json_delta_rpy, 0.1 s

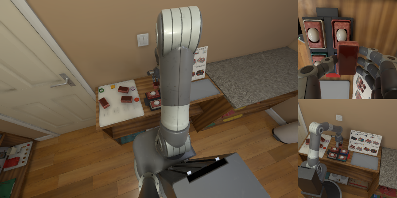R 528 -147 134, 0 0 -100, 100 -10 0, 49, tips 0 -37 176, 30 36 178, 0 36 178, -30 36 178. Base. Camera 6 132 789, 51 -19 -84, -34 -94 0

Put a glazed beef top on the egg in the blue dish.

{"arm": {"position": {"x": -6.2, "y": -17.7, "z": -5.1}, "rotation": {"roll": 0.1, "pitch": 0.0, "yaw": 0.5}, "grip": 0.23}}
